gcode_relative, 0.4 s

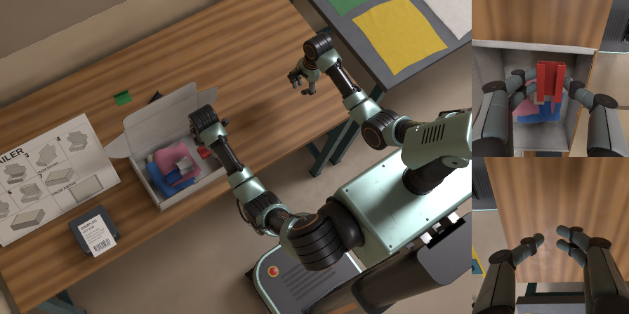R 562 -192 932, 0 7 -100, 100 0 0, 17, tips 0 -18 145, 12 17 147, -12 16 147. L 547 198 917, -1 -7 -100, -100 0 1, 33, tips 0 25 145, 12 -25 147, -12 -25 147. Base. Camera 8 569 2476, 28 -26 -93, -56 -83 6

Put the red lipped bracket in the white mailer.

T1 G91 G1 X0.0 Y0.0 Z0.0 A0.0 B0.0 C0.0 S17.4
T2 G91 G1 X-1.2 Y1.1 Z-45.6 A0.1 B-0.1 C-0.3 S17.7
